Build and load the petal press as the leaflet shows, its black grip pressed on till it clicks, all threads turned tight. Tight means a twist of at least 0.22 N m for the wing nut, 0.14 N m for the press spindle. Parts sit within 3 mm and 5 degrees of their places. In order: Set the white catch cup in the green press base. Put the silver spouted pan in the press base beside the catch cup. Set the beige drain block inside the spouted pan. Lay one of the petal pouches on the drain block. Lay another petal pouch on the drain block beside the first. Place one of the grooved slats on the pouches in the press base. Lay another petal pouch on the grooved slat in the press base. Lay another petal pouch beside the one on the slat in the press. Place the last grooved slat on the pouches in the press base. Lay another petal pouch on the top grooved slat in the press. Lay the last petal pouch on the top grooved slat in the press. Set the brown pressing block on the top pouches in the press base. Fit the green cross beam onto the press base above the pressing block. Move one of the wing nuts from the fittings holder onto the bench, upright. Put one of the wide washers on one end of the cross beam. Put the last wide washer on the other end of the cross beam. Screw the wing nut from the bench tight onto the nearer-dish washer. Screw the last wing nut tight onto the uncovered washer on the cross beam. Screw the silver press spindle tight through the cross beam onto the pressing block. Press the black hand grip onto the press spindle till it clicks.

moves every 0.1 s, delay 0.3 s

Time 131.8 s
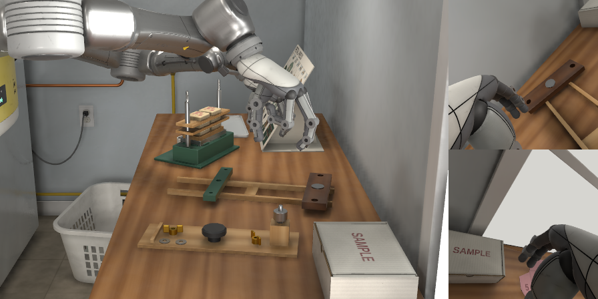C518 R522586533500600500586500449066t512510634i526592636m507592635r489544571e434530482 L530626674499600500404499529066t512490634i526408636m507408636r489456571e432591728

L538518458500497499500
L535522462500497499500
L530524468500497498500
L518524481
L506522494
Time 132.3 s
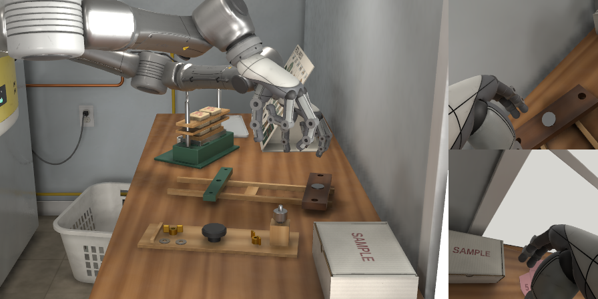C518 R522586532500600500586500449066t512510634i526592636m507592635r489544571e434530482 L549633654499600500403499524066t512490634i526408636m507408636r489456571e447593706

L500515502
hold
L498501502
hold
L499501501
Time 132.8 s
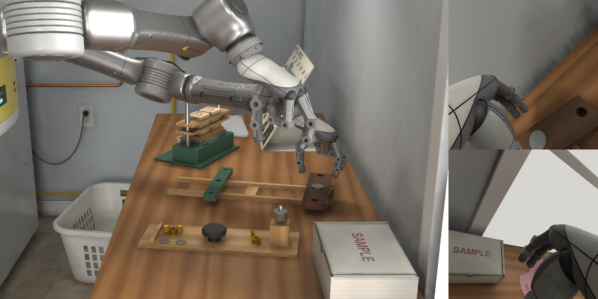C518 R521586532500600500586500449066t512510634i526592636m507592635r489544571e434530482 L556642646500600500402500522066t512490634i526408636m507408636r489456571e451595692

L499505501
L499512501
L498520501
L498525501
L498522501
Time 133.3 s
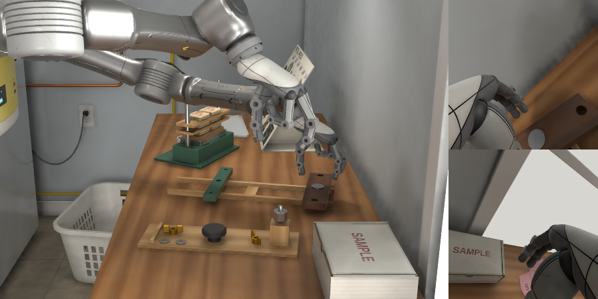C518 R521586532500600500586500449066t512510634i526592636m507592635r489544571e434530482 L556645647500600500402500522066t512490634i526408636m507408636r489456571e451596691

L499513500
L499505501
L498500501500500500500
L498499501
hold
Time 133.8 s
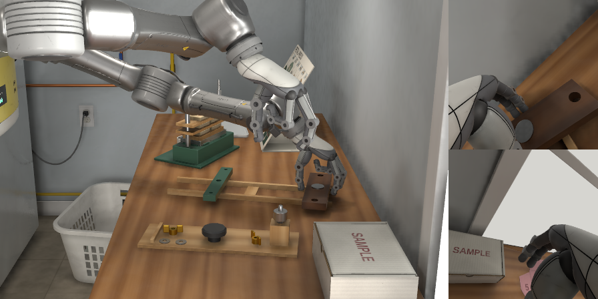C518 R522586532500600500586500449066t512510634i526592636m507592635r489544571e434530482 L556654647500600500402500522066t512490634i526408636m507408636r489456571e450600689

Lt500499500i500501500m500502500
Lt501496500i500505500m500505500
Lm500505500
Lt501496500i500505500m500505500
Lt501496500i500505500m500506500
Lt501496500i500505500m500506500
Li500502500m500502499
